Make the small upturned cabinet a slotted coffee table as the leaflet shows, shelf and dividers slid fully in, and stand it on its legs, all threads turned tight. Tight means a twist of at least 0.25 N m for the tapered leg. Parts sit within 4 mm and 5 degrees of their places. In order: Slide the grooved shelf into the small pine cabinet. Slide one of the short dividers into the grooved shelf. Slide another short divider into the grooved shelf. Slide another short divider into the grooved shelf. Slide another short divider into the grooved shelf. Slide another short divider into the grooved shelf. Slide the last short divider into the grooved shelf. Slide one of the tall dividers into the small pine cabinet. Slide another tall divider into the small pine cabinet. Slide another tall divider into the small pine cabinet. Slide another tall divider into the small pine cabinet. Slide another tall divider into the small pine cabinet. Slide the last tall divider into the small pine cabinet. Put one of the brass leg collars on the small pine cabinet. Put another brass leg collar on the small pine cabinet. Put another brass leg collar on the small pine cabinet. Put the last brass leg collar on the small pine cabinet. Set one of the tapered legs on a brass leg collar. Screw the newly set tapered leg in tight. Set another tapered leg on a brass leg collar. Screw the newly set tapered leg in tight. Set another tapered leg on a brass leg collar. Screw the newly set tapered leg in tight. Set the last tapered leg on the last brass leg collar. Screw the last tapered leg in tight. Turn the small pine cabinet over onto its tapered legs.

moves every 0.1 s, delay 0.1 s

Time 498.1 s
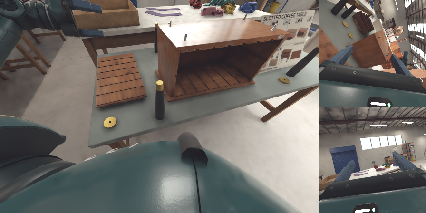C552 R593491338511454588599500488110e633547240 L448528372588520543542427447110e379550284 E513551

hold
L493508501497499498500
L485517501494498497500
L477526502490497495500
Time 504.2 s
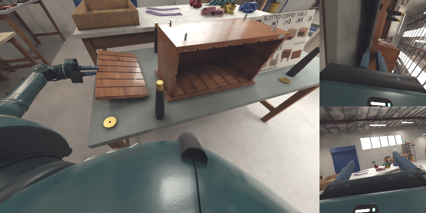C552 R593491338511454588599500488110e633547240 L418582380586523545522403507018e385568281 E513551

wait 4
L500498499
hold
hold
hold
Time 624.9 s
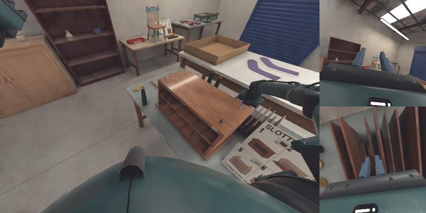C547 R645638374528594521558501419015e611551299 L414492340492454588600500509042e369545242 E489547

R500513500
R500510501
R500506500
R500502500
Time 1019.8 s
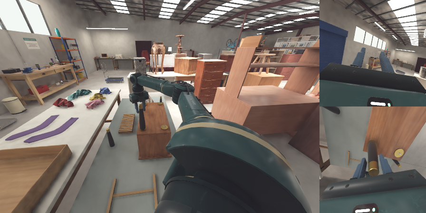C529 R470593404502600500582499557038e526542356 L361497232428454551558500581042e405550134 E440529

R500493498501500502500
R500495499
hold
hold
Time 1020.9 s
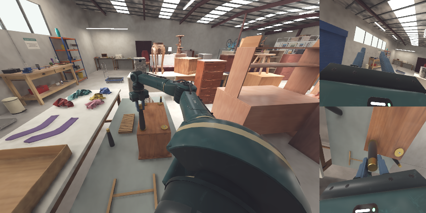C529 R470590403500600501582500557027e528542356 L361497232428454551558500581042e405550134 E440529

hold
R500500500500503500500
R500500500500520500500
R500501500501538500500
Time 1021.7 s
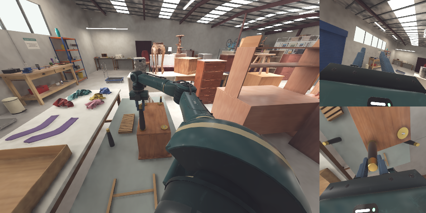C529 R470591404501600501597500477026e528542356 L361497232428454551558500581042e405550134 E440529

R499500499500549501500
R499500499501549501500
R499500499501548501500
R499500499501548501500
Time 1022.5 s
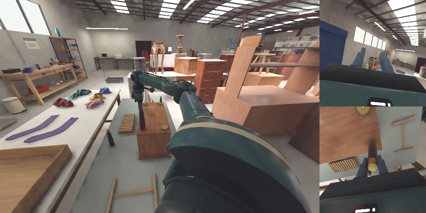C529 R470590404500600500489500401026e527542356 L361496232428454551558500581042e405550134 E440529

R499500499501528500500
R499500498501510500500
hold
hold
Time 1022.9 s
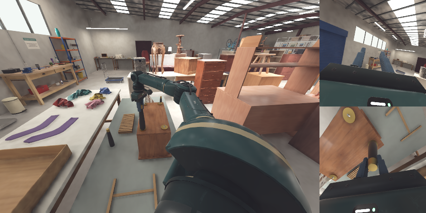C529 R470590404500600501463500407026e528543356 L361496232428454551558500581042e405550134 E440529

R500500499500500500500
hold
hold
hold
R500500500500500500500
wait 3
R500500499500495500512
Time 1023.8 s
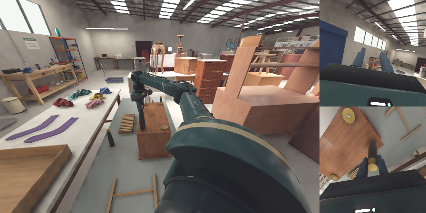C529 R470590404500600501463500407026e528543356 L361496232428454551558500581042e405550134 E440529

R500500499500475500500
R499500499500455500500
R500500499500447499500
R500500499500445499500
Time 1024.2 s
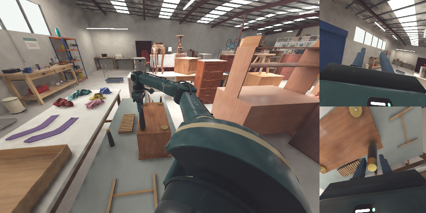C529 R470590404500600501507501400038e528543356 L361496232428454551558500581042e405550135 E440529

R500500500499445500500e500498499
R500501500499445500500
R500500500500445500500
R500500500500445500500
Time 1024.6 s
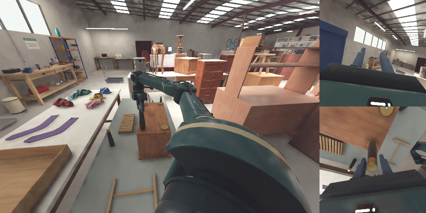C529 R470591403500600501578501438038e528543356 L361496232428454551558500581042e405550134 E440529

R500500501499445500500
R500500500499445500500e500498499
R500500500500445500500
R500500500500445500500
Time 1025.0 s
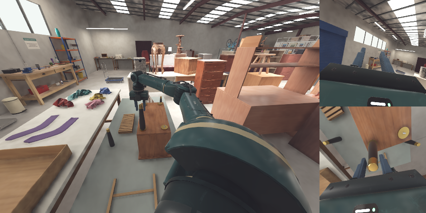C529 R470591403500600500599500515038e528543356 L361497232428454551558500581042e405550134 E440529

R500500500500445499500
R500500500500445499500e500498499
R500500500500445500500
R500500500499445500500
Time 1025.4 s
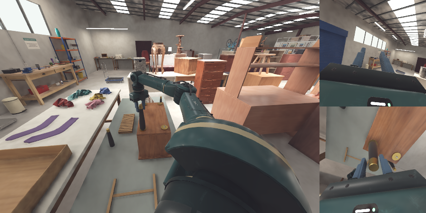C529 R470591403500600501555499583038e528543356 L361497232428454551558500581042e405550134 E440529

R500500500499445500500
R500500500500445500500
R500500500500445500500e500497499
R500500500500445499500
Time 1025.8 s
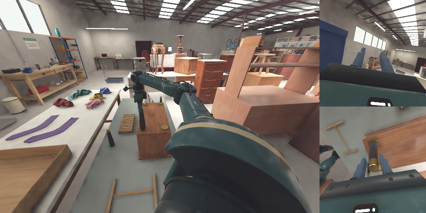C529 R470591403500600501476499597038e528543356 L361497232428454551558500581042e405550134 E440529

R500499500500446500500
R500500500500445500500
R500500501500445500500
R500500500500445500500e499499501
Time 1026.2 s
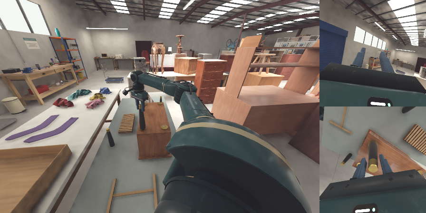C529 R470590403500600501412499548038e528543356 L361496232428454551558500581042e405550135 E440529

R500501500500445499500
R500500500500445500500
R500500500499445500500
R500500500499449500500e500497499
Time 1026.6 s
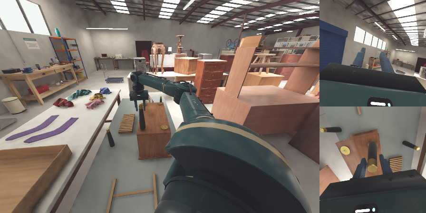C529 R470591403500600501405500468038e528543356 L361497232428454551558500581042e405550134 E440529

R500500500500468500500
hold
hold
R500500500500500500500
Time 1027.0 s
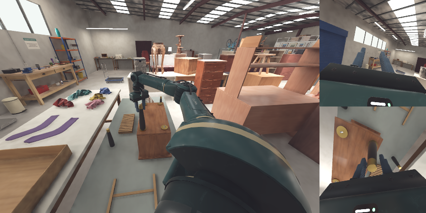C529 R470591403500600501424500434038e528543356 L361497232428454551558500581042e405550134 E440529

hold
R500500500500500500462
hold
hold
hold
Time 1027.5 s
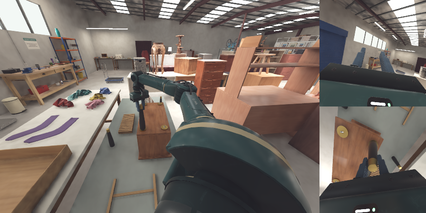C529 R470591404500600501424501435026e528543356 L361497232428454551558500581042e405550134 E440529

R499500499500504500500
R499500499500523500500
R499500499500543500500
R499500499500553500500
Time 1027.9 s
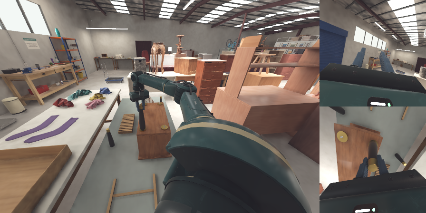C529 R470591404500600501407500463026e528543356 L361497232428454551558500581042e405550134 E440529

R499500499500555500500
R499500499500556500500e500499499
R499500499501556500500
R499500499501556500500
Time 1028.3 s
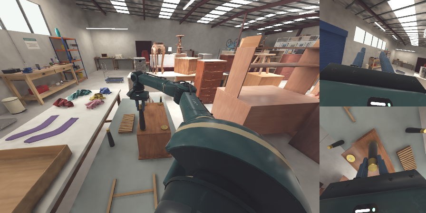C529 R470591404500600501410500543026e528543356 L361497232428454551558500581042e405550134 E440529

R499500499501556501500
R499500499500556501500e500498499
R499500499500556501500
R499500499501556501500
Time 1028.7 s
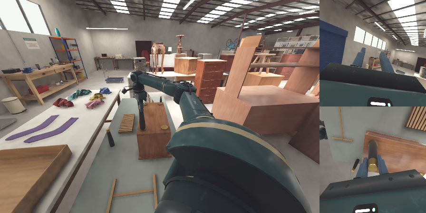C529 R470590404500600500470500595026e528542356 L361496232428454551558500581042e405550134 E440529

R499500499501556500500
R499500499501555500500
R499500499501555500500e501497499
R499500499501556500500
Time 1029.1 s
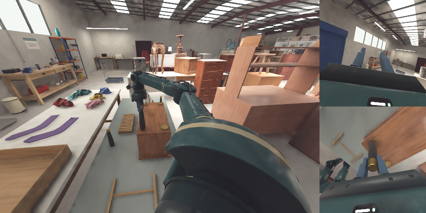C529 R470591404500600500550500587026e528542356 L361496232428454551558500581042e405550134 E440529

R499500498501556500500
R499500498501556500500
R499500498500555500500
R499500498500555500500
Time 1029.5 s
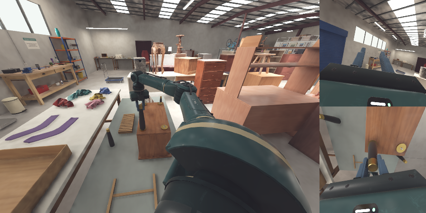C529 R470591404500600501598500521026e528543356 L361496232428454551558500581042e405550134 E440529

R499500498500556500500e499500500
R499500498500556500500
R499500498500555500500
R499500498500555500500e500498499
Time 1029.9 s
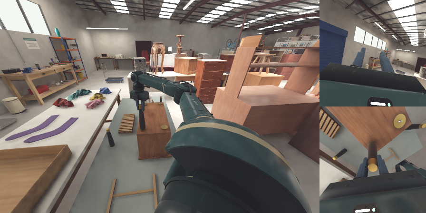C529 R470591404500600501582500442026e528543356 L361496232428454551558500581042e405550134 E440529

R498500498500555501500
R498500498501556501500
R498500498501556500500
R498500499501555500500
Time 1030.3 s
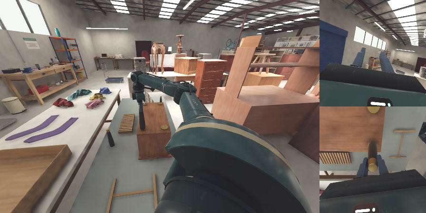C529 R470591404500600500513500401026e527543356 L361496232428454551558500581042e405550134 E440529

R498500499501552501500e500499500
R498500499501533501500
R498500499501512500500
hold
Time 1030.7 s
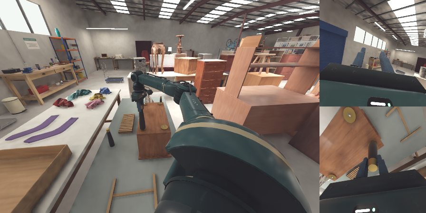C529 R470591404500600500464500407026e528543356 L361496232428454551558500581042e405550134 E440529

hold
R500500500500500500500
hold
hold
hold
R500500500
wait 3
R499500499500477500512
R498500499500454500500
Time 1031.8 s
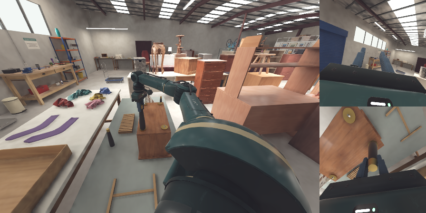C529 R470591404500600500477500403028e528543356 L361496232428454551558500581042e405550134 E440529

R499500499500446500500
R500500500500445500500
R501501500500445500500e500498500
R500501500499445500500
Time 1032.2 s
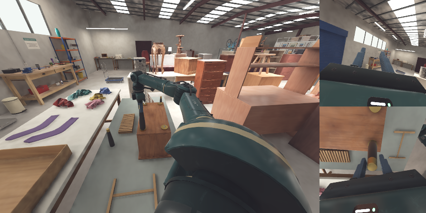C529 R470591404500600501555501417038e528543356 L361496232428454551558500581042e405550135 E440529

R500500500499445500500
R500500500500445500500
R500500500500446500500
R500500500500445500500e499498500
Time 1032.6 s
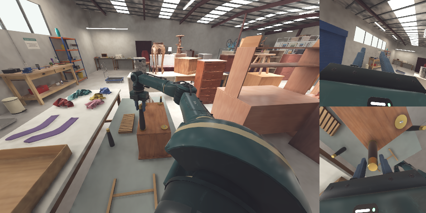C529 R470591404500600501599501483038e528544356 L361496232428454551558500581042e405550135 E440529

R500500500500444499500
R500500500500445499500
R500500500499445500500
R500500500499445500500e500498499
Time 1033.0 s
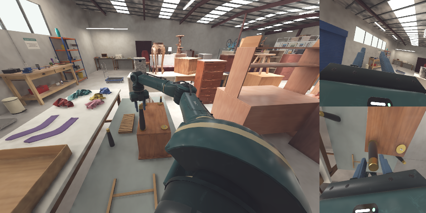C529 R470591404500600501579500562038e528544356 L361496232428454551558500581042e405550134 E440529

R500500500500445500500
R500499500500445500500
R500500500500445500500
R500500500500445500500
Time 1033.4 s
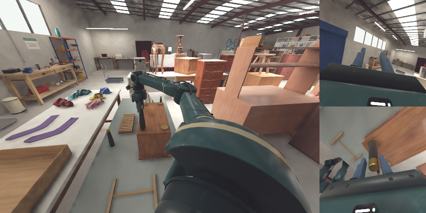C529 R470591403500600501508499600038e528543356 L361496232428454551558500581042e405550134 E440529

R500500500500445499500e500498499
R500500500500445499500
R499500500499446500500
R500501500499446500500
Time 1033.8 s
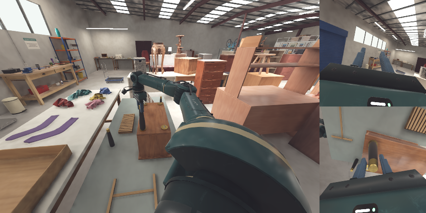C529 R470591404500600501432500574038e528543356 L361497232428454551558500581042e405550134 E440529

R500500500500445500500e501497499
R500500500500445500500
R500499500500445500500
R500500500500445500500
